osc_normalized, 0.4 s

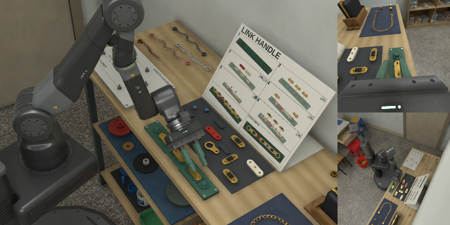R 325 -410 899, -22 -79 -58, -96 27 0, 31. Base. Camera -397 -936 1972, 54 48 -69, 67 -74 0

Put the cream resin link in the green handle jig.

[0.376, -0.314, 0.055, -0.013, -0.005, -0.035, 0.44, 0.000, 0.000, 0.000]
